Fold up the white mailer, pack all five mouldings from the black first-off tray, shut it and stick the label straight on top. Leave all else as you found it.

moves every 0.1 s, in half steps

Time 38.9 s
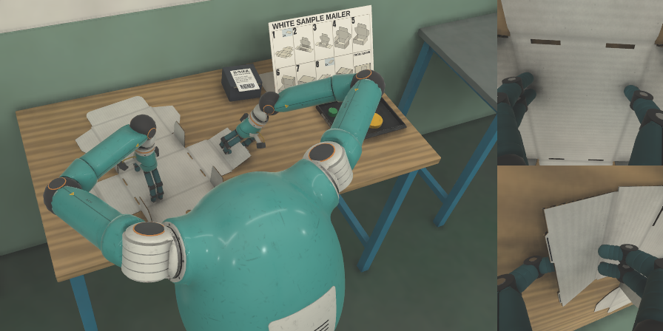C548 R517827556456590500427464441039t500471629i512528631m488528630e606738538 L453826516500600501445499584115t500566646i512434646m488434646e413768452

R483472489490494519500
R486460493491496516500 Lt500501499
R484448493498500502500
R479440488508504488500
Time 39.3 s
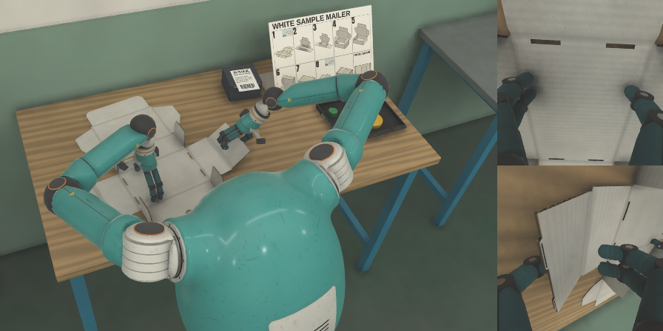C548 R514819553448585494432455442040t500471629i512528631m488528630e608736536 L453826516500600500445500584115t500567645i512434646m488434646e413768452

R467432483512506481500
R458430477512506481500
R446434469511504483500e443466519
R434440461509504484500 Lt500500501
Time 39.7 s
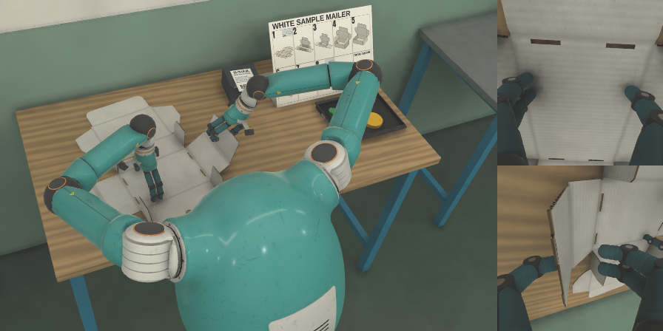C548 R505805548459591504425469441040t500471630i512528631m488528630e600729539 L453826516500600500445500584115t500567645i512434646m488434646e413768452

R426452455507504486500
R426464455506502490500
R431478458
R436490463
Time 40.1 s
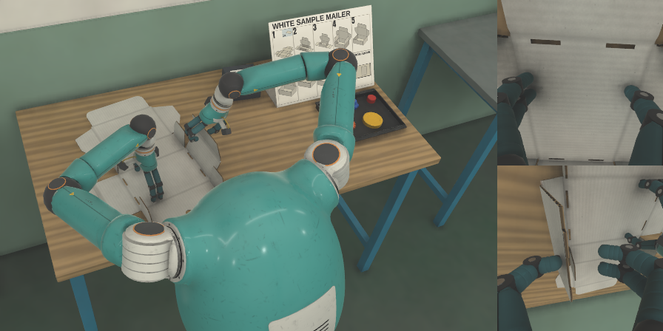C548 R490796538466594508422477442040t500471630i512528631m488528630e582726543 L453826516500600501445499584115t500566645i512434646m488434646e413768452

R448500467e444498506
R459502474498500502500e460498503
R477502487e478500501 Lt500501500
R491502498498500502500
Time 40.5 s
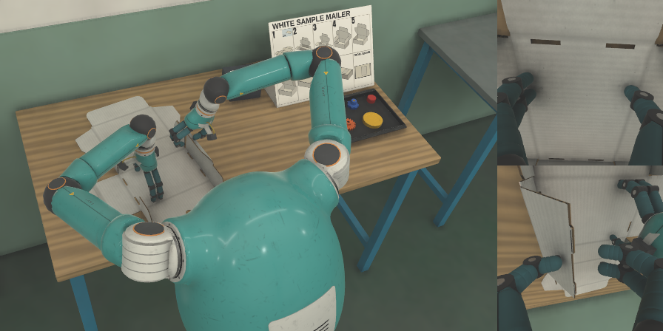C548 R481796532466594508422476442040t500471629i512528631m488528630e572726544 L453826516500600501445499584115t500566646i512434646m488434646e413768452

Li500501501m500501501
hold
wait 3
R500502502
hold
